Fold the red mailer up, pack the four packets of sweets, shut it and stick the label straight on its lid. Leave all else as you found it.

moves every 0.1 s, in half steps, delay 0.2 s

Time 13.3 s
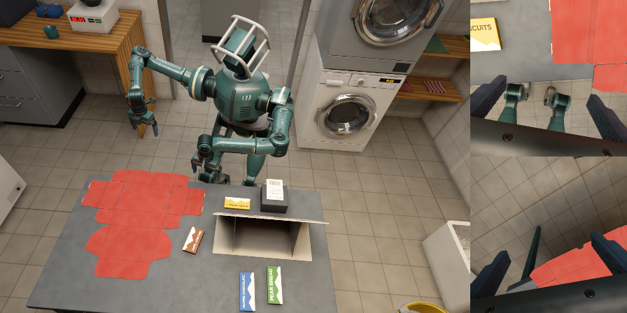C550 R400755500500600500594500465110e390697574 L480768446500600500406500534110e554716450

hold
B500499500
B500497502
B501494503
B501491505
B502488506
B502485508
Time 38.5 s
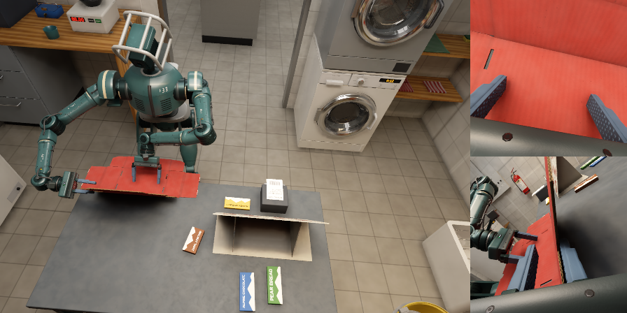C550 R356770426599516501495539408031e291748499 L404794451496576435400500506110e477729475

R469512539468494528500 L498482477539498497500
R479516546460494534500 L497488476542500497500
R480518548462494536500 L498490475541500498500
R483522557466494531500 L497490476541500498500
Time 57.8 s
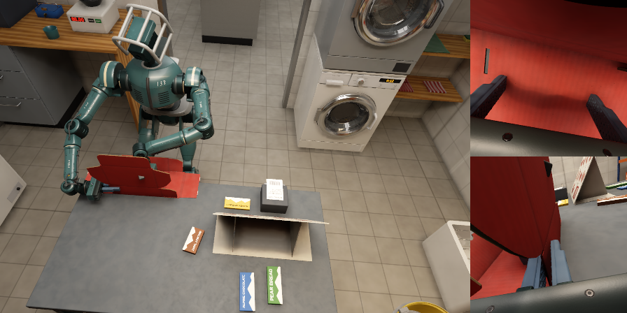C550 R380782435599505509509500400008e315756502 L406795448499599485400500505109e474729484

L522484505503500500460
L547448506504498501460
L564432505508486509460
L567448510514474517460
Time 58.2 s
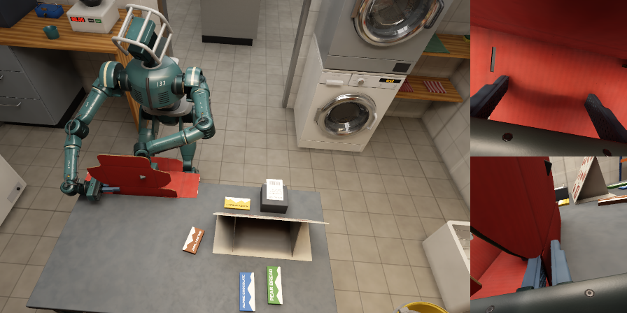C550 R380782435599506509509500400008e316756501 L409792448500599486400500504100e476729484

L572470511520464523460
L575480511525458526464
L576486513526456528500
L575488511526456528500
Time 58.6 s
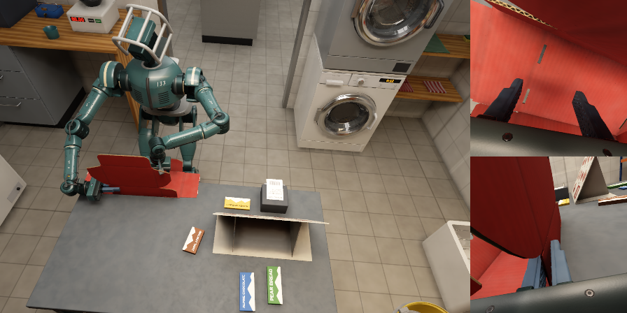C550 R380782435599506509509500400008e316756501 L424782451488599496402487483064e493725490

L567492505528456529500
L558496497528456529500
L546502489526456528500
L536506483525456526500
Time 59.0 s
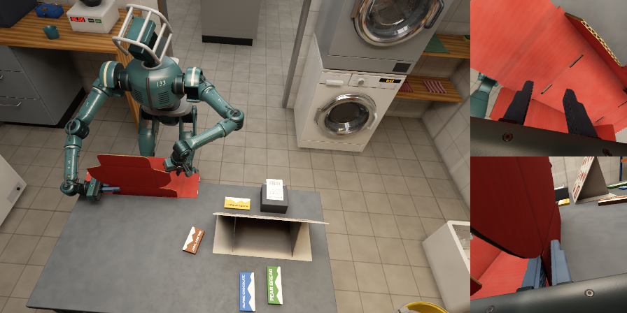C550 R380782435599506509509500400008e316756501 L439780453466594507418474449041e509729500

L528510479525456526500
L525512477525456529500e520516523
L526512475525456529500
L528512474526456528500
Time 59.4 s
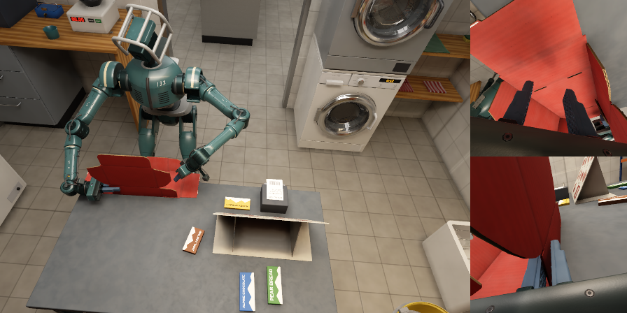C550 R380782435599506509509500400008e316756501 L447781450445583508445472421041e516733507

L523510470526456528500
L518510463523456528500
L510512445523456528500
L501516425526456528500
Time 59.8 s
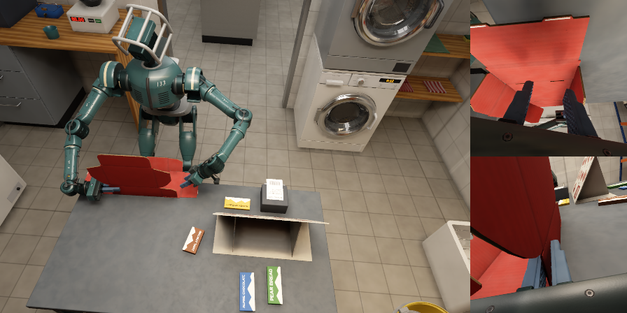C550 R380782435599506509509500400008e316756501 L452783444427568501480480404041e520737511

L487518407526456528500
L473516406523458528500
L442512432514470530500
L421508466503484527510
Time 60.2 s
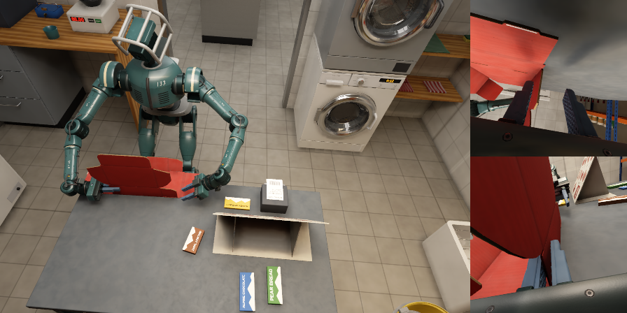C550 R380782435599506509509500400008e316756501 L452786427416553487514498401041e515743507

L444504507498502517500
L480500538496516507500
L497500553497524503500e513496509
L487500558499528504500
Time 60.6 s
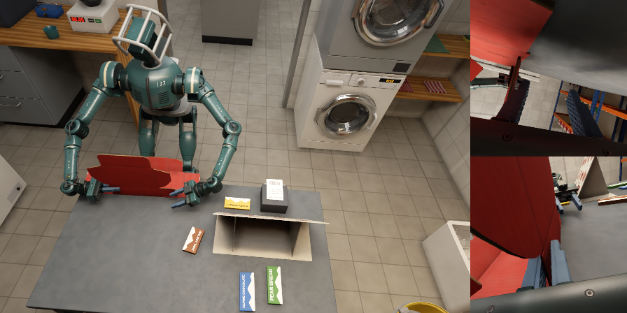C550 R380782435599506509509500400008e316756501 L440787423410539482521504402051e507751503

L474500554499524507500
L461502548501518511506
L449502532501510514500
L439500516500506516494
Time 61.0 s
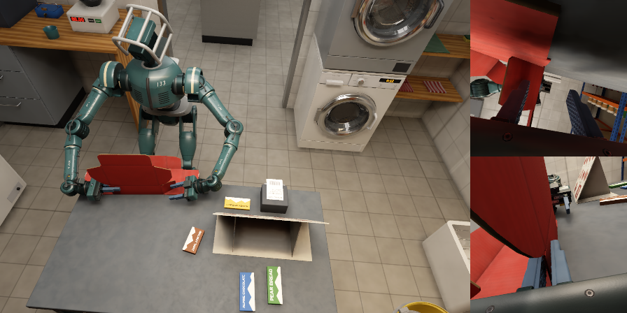C550 R380782435599506510510500401008e316755501 L437787434406535498504504400051e509751505

L436498501496506517500
L440496493493508518476
L457494489495506515500
L475494486498502509479
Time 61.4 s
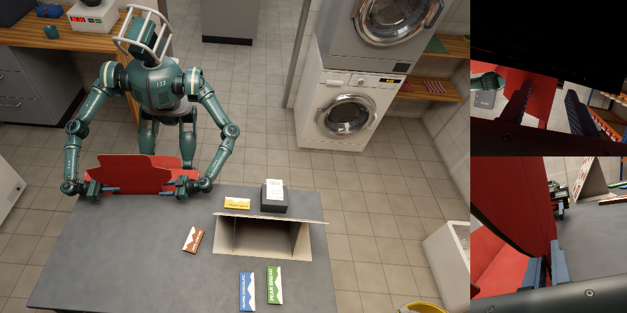C550 R380782435599506510510500400008e316756501 L424787437403523503497502400042e505756504

L490496487
L496498489500498503487
L501502490
L501506493500500500491
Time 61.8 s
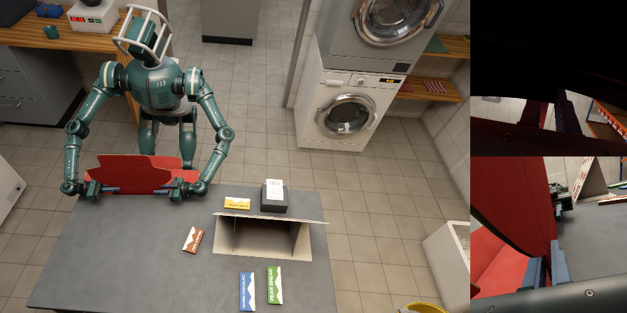C550 R380782435599506509509500400008e316756501 L419785435402518505495500400013e498759501

hold
L500506497
hold
hold
